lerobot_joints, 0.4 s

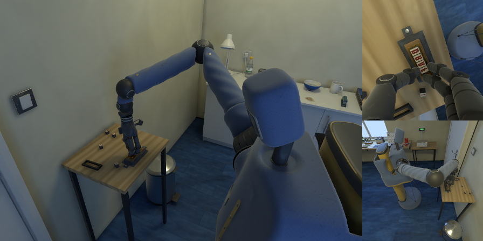R joints 131 56 -135 115 -71 22 4, 648 -397 853, -7 8 -99, -76 65 11, 8, tips 0 -16 175, 15 19 178, -15 10 175. Torso joints 515. Base. Camera 216 491 1658, 16 -83 -54, -98 -21 2
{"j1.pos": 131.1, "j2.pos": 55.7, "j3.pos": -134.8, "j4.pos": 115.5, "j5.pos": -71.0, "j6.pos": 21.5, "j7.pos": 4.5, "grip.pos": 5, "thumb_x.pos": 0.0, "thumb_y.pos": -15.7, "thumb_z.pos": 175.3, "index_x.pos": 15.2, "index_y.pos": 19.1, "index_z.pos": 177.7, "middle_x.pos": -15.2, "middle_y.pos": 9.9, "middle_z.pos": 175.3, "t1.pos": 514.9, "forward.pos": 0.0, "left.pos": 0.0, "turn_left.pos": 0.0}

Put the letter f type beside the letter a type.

{"j1.pos": 131.1, "j2.pos": 55.7, "j3.pos": -134.8, "j4.pos": 115.5, "j5.pos": -71.1, "j6.pos": 21.5, "j7.pos": 4.5, "grip.pos": 9, "thumb_x.pos": 0.0, "thumb_y.pos": -18.4, "thumb_z.pos": 175.3, "index_x.pos": 15.2, "index_y.pos": 22.6, "index_z.pos": 177.8, "middle_x.pos": -15.2, "middle_y.pos": 12.4, "middle_z.pos": 175.3, "t1.pos": 514.9, "forward.pos": 0.1, "left.pos": 0.0, "turn_left.pos": 0.0}
